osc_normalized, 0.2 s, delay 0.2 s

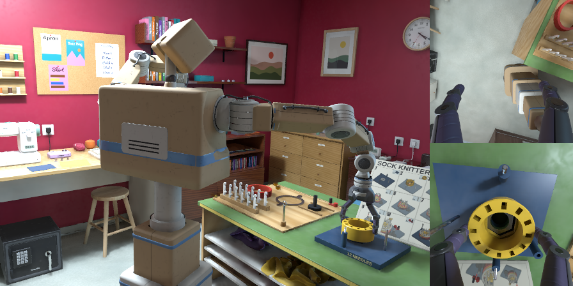R 358 -597 860, 0 0 -100, 33 94 0, 105, tips 0 -61 147, 0 60 147. L 454 279 1135, 0 0 -100, 0 -100 0, 126, tips 0 75 146, 0 -74 147. Base. Camera -954 -749 1380, 85 49 -19, 51 -86 2

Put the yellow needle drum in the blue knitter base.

[-0.001, 0.001, -0.014, 0.000, 0.000, 0.000, -0.42, 0.000, 0.000, 0.000, 0.000, 0.000, 0.000, 0.000, 0.000, 0.000, 0.000, 0.000, 0.000, -1.00, 0.000, 0.000, 0.000, 0.000, 0.000, 0.000, 0.000, 0.000, 0.000]
